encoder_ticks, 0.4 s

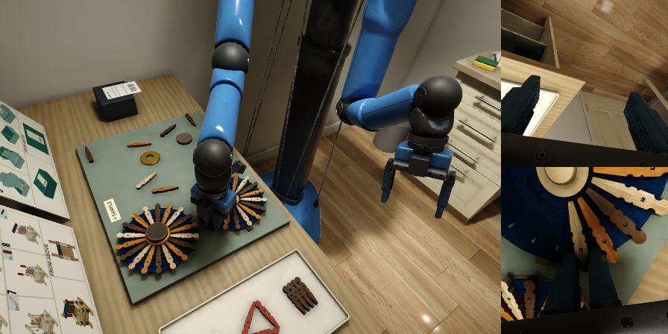R joints -34 39 51 0 -90 25, 554 105 43, 0 0 -100, -17 99 0, 15. L joints 45 -4 140 0 -112 -45, 325 461 201, 29 29 -91, -4 96 29, 94. Torso joints 723. Base. Camera 873 402 693, -59 -38 -72, -61 79 8
1660,2487,2627,2049,1029,2327,15,2559,1997,3646,2047,774,1535,94,723,0,0,2048

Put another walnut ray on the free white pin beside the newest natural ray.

1660,2485,2643,2049,1015,2327,26,2559,1997,3646,2047,773,1535,94,723,0,0,2048
